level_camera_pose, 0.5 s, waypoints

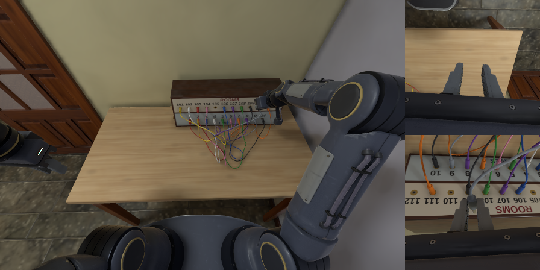R 268 525 575, -11 81 58, -98 0 -18, 13. L -387 390 191, 1 99 10, -100 0 5, 29. Base. Head 0 52. Camera 773, 0 79 61, 100 0 0
R567631394489581558402500482013 L403598298501599510400500505029 B500500500 E500500

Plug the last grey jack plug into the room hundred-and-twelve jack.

R602648399498581559400500496001
